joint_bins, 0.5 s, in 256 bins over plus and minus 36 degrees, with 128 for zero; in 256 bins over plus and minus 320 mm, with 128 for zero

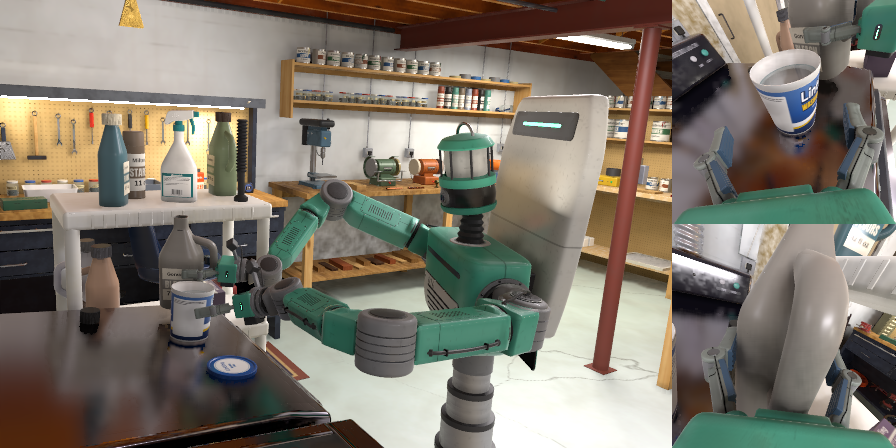R joints 116 16 46 90 8 64 122, 764 -156 196, 100 -4 5, -5 -99 11, 94. L joints 97 34 82 103 27 35 70, 668 51 155, 79 -54 -30, -58 -81 -6, 116. Torso joints 241. Base. Camera 535 1350 629, -11 -97 -20, -99 10 5

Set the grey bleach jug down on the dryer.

108 127 135 119 107 141 157 185 165 154 102 165 205 174 113 255 128 128 128 128
